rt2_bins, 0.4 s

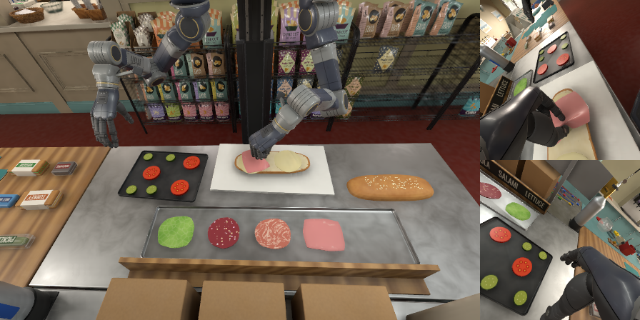R 399 -434 156, 0 0 -100, 100 -9 0, 96, tips 15 -12 123, 21 106 124, 4 106 125, -13 107 122, -28 104 102. L 415 21 56, 0 0 -100, -24 97 0, 1, tips 15 -34 125, 16 -57 126, 6 -43 68, -10 -42 60, -21 -39 54. Base. Camera 941 6 617, -67 -7 -74, -5 100 -5

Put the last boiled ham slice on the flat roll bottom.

0 128 128 128 128 128 128 0 128 128 128 128 128 128 128 128 128 128 128 128 128 128 128 127 133 128 128 128 128 210 128 129 128 128 127 127 128 126 130 128 129 129 128 128 128 128 128 128
